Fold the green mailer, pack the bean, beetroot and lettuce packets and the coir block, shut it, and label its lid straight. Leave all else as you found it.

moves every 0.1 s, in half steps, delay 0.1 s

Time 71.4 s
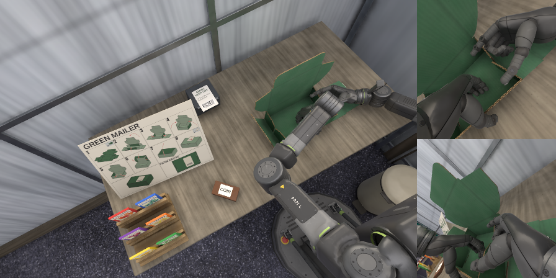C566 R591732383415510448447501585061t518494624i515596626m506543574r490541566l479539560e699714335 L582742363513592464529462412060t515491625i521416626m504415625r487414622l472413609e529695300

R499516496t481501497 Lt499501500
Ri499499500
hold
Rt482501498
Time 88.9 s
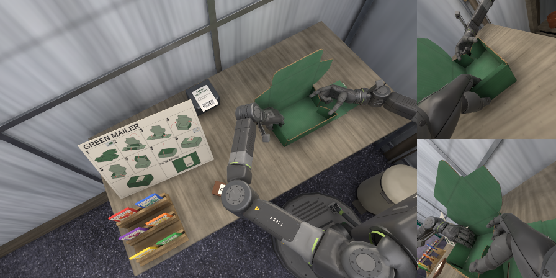C566 R591732384416511448447500585063t520491623i516595626m506544574r490541566l479539560e699714335 L540743363500600500408500461012t515448623i521421625m504422625r488422622l472416610e504687282

R499474492 Lt502481490
R488454489i499498500 Lt502479490i500512498m500512497r500505499
R476442483t495501499i501508498 Lt502480491
R462438474506500500500t504496500i502511497 Lt502482492i500513498r500505499
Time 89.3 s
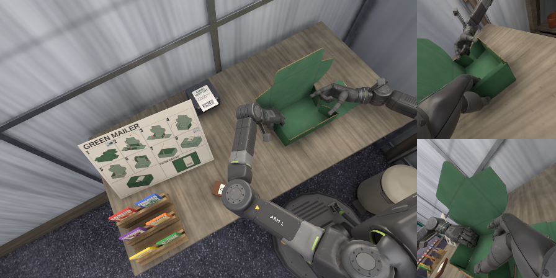C566 R590728383415511448447501585060t508493623i513593627m507544574r490541566l479539560e701712336 L541743364500600500408500461010t515446622i521421625m504422625r488423622l472416610e504688282

R457446470511498494500t507494500i502511497 Lm500512497
R466464471520494489500
R477482474525494486500t504498500
R486494475530494482500
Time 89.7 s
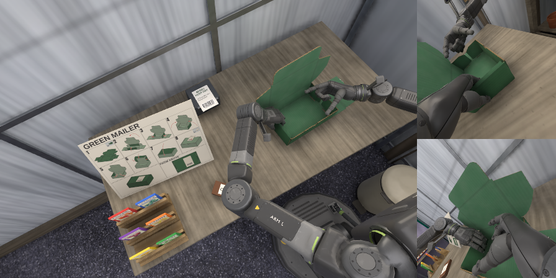C566 R582718377417518447446496584071t514488623i515605624m507544574r490541566l479539560e702706342 L541743364500600500408500461009t516446622i521421625m504423625r487425621l472416610e504687282

R490496476532492481500
R490498474534492481500e504440539
R488498475533492479500e501432542
R488498476531492480500e495424544
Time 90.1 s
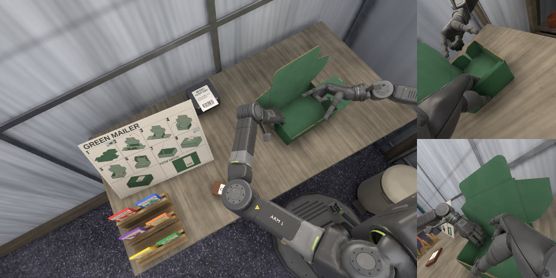C566 R580718373423540450440485579072t515488623i515605623m507544574r490541566l479539560e703696349 L541743364500600500408500461009t516446622i521421625m504423625r488425621l472416610e504687282

R488498476532492481500 Lt500483491m501511497r500504499
R491498478526492483500
R493498477523494486500
R493500479523494486500
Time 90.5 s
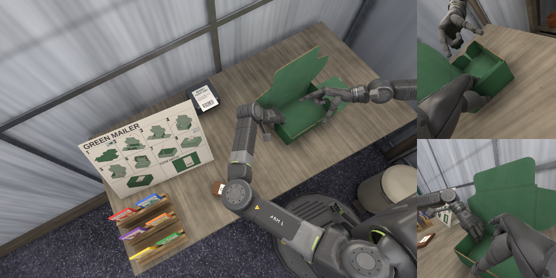C566 R578719369433560457434477571072t515488623i515606623m507544574r490541566l479539560e701680358 L541743364500600500408500461008t516446622i521421625m504423625r487426621l472416610e504687282

R491502478528494483500
R488500475531492480500
R487500473534492481500
R488500475534492481500 Lt500484492i500513498
